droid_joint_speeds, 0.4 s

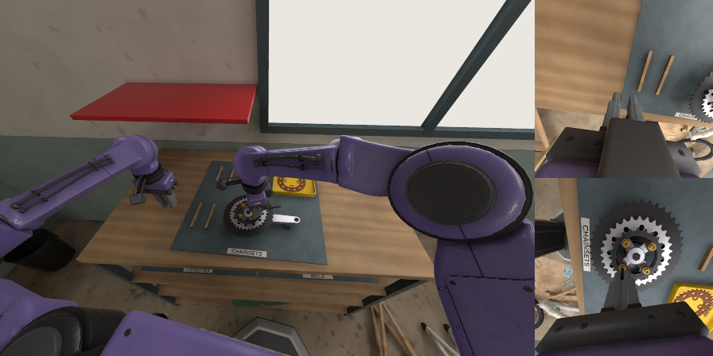R joints 130 -17 50 78 -13 -72 148, 440 124 106, 0 0 -100, 91 43 0, 4. L joints 95 92 91 120 -47 -118 75, 398 406 123, 0 0 -100, 13 -99 0, 16. Torso joints 730. Base. Head 13 46. Camera 128 18 597, 68 15 -72, 22 -98 0

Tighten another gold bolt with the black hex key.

[0.01, 0.06, 0.08, 0.01, -0.03, -0.07, -0.23, 1.00, 0.00, 0.00, 0.00, 0.01, 0.00, 0.00, 0.00, 0.83, 0.000, 0.000, 0.000, 0.000, 0.00, 0.00]
